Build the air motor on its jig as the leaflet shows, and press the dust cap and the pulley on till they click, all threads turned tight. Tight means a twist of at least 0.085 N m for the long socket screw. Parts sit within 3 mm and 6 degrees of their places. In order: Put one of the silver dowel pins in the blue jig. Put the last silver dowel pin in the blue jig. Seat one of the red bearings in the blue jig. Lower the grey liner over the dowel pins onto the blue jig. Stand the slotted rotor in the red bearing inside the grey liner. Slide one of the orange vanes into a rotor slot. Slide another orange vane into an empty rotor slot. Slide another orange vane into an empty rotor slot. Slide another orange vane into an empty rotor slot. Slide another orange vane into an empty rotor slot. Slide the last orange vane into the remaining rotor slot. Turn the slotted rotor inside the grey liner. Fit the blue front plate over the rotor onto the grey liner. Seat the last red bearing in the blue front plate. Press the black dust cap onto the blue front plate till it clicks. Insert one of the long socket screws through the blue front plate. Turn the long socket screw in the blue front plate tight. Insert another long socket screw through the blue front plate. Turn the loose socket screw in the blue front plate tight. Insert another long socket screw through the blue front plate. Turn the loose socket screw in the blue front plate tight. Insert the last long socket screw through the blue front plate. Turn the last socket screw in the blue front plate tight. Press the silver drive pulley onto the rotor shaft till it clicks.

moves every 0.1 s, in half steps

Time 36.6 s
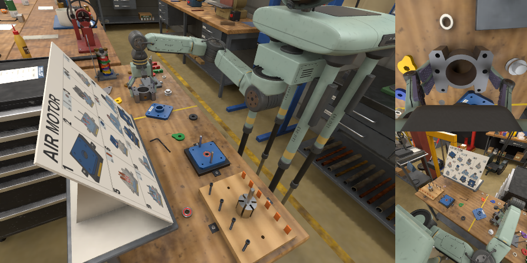C539 R438629476500600500592500540102e523582505

R500498500
R500486500
R500470500
R503446495500498500500
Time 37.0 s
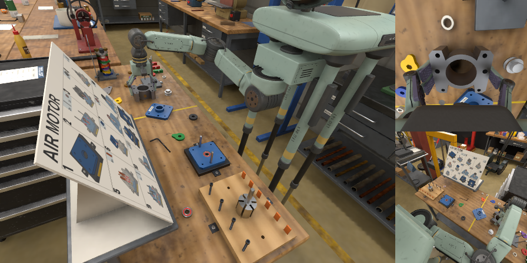C539 R438626476500600500592500540101e523581505

R512432486500494500500
R531438458502480501500
R553456429500466500500
R565472410500458500500
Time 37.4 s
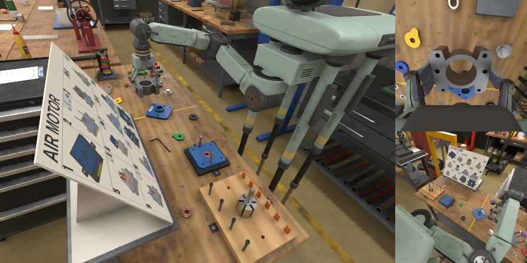C539 R446616466500600500584500555101e524575504

R569478407498458499500
R570480406498456499500
R569482407499456497500
R571482404501456498500
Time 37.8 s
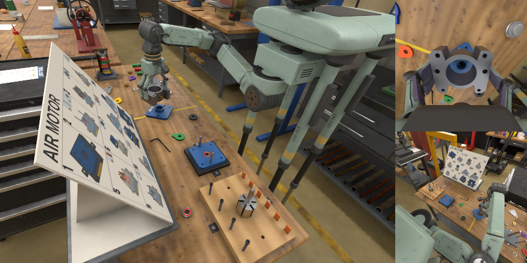C539 R460612446500600500562500578101e526574505

R571480404500456500500
R570480406498456499500
R570482406499456497500e474486477
R571482404499454497500e467482472
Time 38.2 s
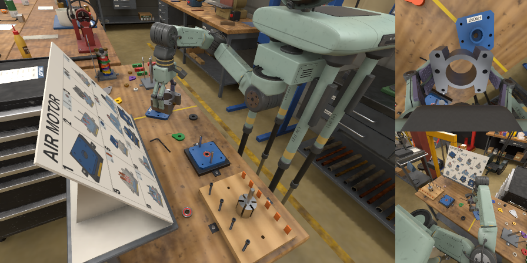C539 R475609427500600501535499594101e522572501

R572480402498456499500e462482464
R570480406498456499500e456484459
R571482404498454499500e452482450
R569482403500456500500e449478442
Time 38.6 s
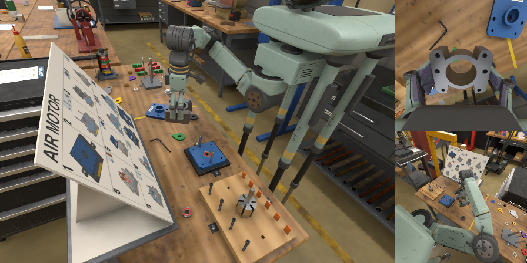C539 R489606407500600500503500600101e513568493

R571480404500456500500e448476432
R569480407498458499500e449476426
R571480404498456499500e451472418
R568482405499456497500e454472411
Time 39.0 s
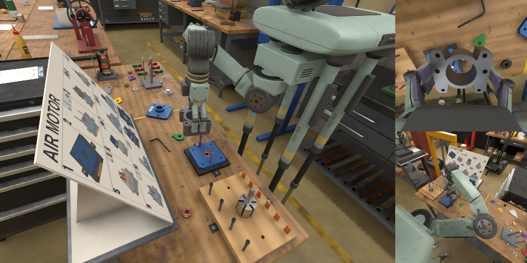C539 R504602387499600501472499596101e502562478

R562488413498460499500e461478412
R548508435498470499500e469492434
R528530463498482499500e479504462
R510532485
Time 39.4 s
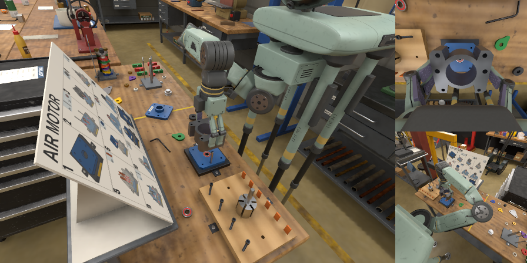C539 R512606376500600500454500589101e496560463

R503524495
hold
hold
hold
hold
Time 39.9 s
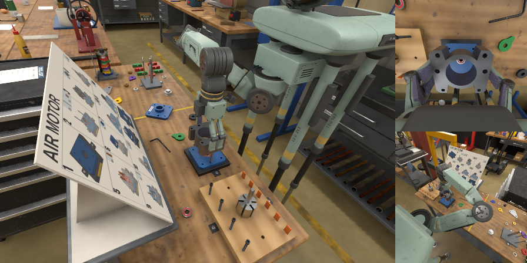C539 R512608375500600500455500589101e495561463

hold
R500498500
hold
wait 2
R507496504
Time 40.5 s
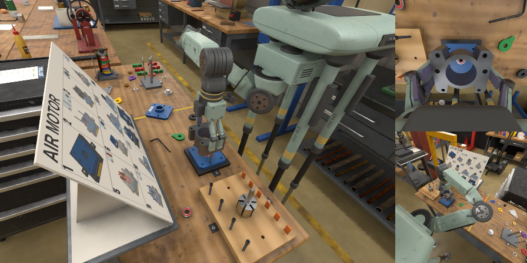C539 R512609375500600500455500589101e495561463

R512498507
R512502507500502500500
R509506505
R504508502
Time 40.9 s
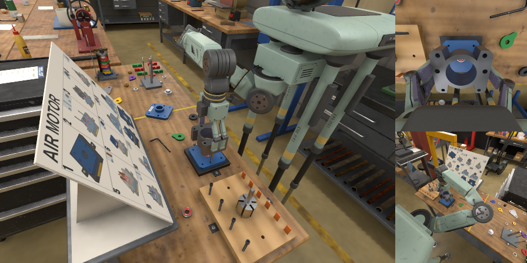C539 R515610376500600500455500590101e495561464

R502506501
R500502500
hold
hold
hold
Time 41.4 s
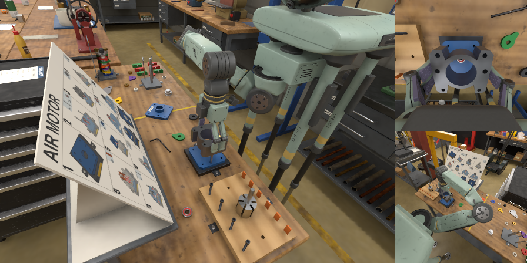C539 R515611376500600500455500589101e495562464

R502506501
R502518501
R500532500
R500538500
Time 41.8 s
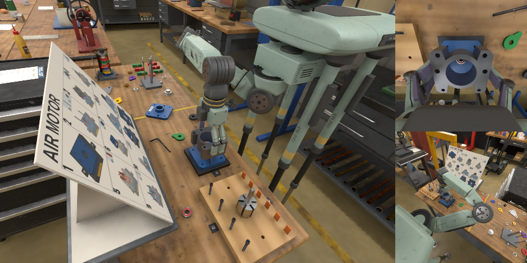C539 R515615376500600500455500590101e494563464

R502534501
R500526500
R500518500
R500512500
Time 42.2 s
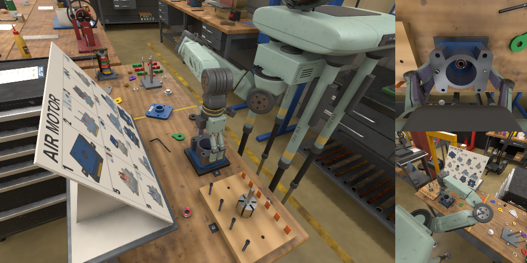C539 R515622376500600500455500589101e493566464

hold
hold
R500498500
R500502500500500500518
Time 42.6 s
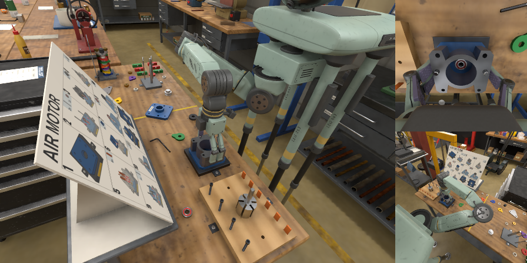C539 R515623376500600500455500589101e493566464

hold
hold
hold
hold
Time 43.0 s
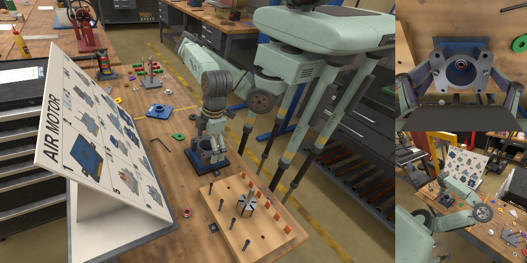C539 R515623376500600500455500589120e493567464

hold
R500494500
R500484500
R500476500
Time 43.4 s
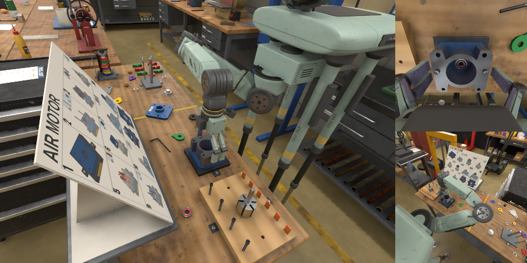C539 R515622376500600500455500589120e493566464

R500478500e508484502
R500486500e506488501
hold
hold
